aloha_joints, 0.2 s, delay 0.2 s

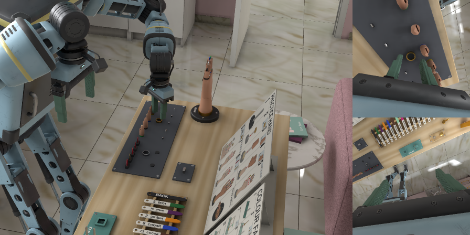R joints 125 59 -78 106 -70 115 -128, 401 -321 430, 0 0 -100, 0 -100 0, 110. L joints 70 60 -83 121 63 -79 -57, 348 268 39, -1 0 -100, -87 49 0, 40. Torso joints 489. Base. Camera 1004 -1190 1100, -31 77 -56, 92 39 3
[1.214, 1.039, -1.449, 2.114, 1.102, -1.387, -0.986, 0.37, 2.180, 1.026, -1.362, 1.843, -1.226, 2.005, -2.228, 1.00, 0.489, 0.000, 0.000, 0.000]

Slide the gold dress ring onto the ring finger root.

[1.210, 1.022, -1.495, 2.080, 1.073, -1.341, -0.975, 0.37, 2.181, 1.026, -1.361, 1.843, -1.225, 2.006, -2.227, 1.00, 0.488, 0.000, 0.000, 0.000]
